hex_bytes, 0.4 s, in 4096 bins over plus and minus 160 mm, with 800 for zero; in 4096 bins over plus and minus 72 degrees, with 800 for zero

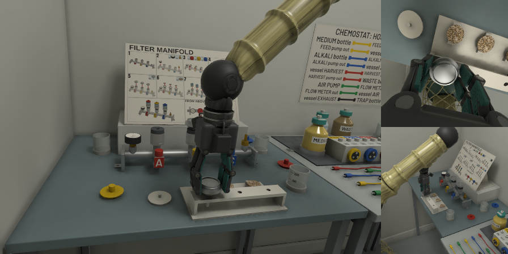R 68 282 499, 0 100 0, 97 0 25, 56. Camera 362, 2 29 96, 100 -8 0

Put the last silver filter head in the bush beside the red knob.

8A37BC5018008008008B8
